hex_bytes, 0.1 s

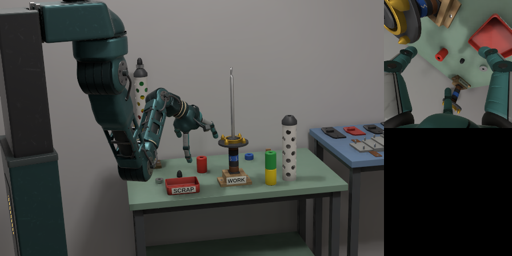R -16 572 1915, 17 86 48, -95 27 -15, 134, tips 0 -76 153, 65 38 153, -65 37 153. Base. Camera 721, -1 26 96, 100 4 0

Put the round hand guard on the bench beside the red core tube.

8327D77777C78067B4172800800800800800800800800800800800800
